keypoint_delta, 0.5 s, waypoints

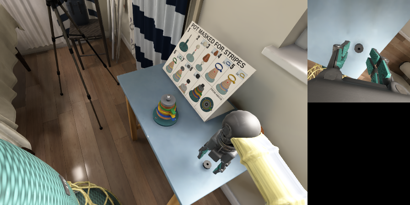R 233 588 212, -1 100 -1, 66 0 -76, 58. Camera 1413, 3 78 63, 100 -4 0

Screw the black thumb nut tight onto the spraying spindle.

R500507499501500500500500500
